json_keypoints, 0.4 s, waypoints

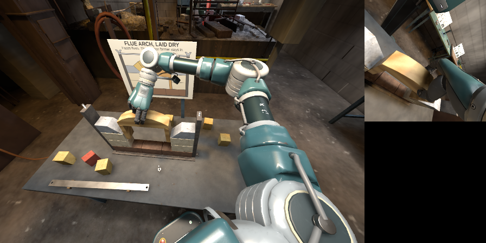R 521 -64 308, 20 28 -94, -83 56 0, 44, tips 15 17 124, 23 75 126, 6 75 125, -11 43 56, -22 42 51. Base. Camera 124 -41 683, 58 -32 -75, -48 -88 0
{"arm": {"points": [497.2, -98.3, 420.8, 547.1, -82.3, 308.3, 494.3, -46.7, 307.9], "thumb": [15.3, 16.8, 124.4], "index": [23.3, 75.4, 125.5], "middle": [6.3, 75.4, 125.0], "ring": [-10.5, 43.3, 55.6], "little": [-22.1, 42.1, 51.0]}, "base": [0.0, 0.0, 0.000]}

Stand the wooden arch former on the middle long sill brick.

{"arm": {"points": [497.1, -98.0, 394.3, 541.1, -77.8, 281.8, 500.4, -50.4, 281.5], "thumb": [18.3, 56.6, 111.2], "index": [21.4, 55.5, 120.7], "middle": [5.4, 55.6, 118.4], "ring": [-10.3, 42.8, 55.6], "little": [-21.4, 41.2, 50.7]}, "base": [-0.1, 0.1, 0.000]}
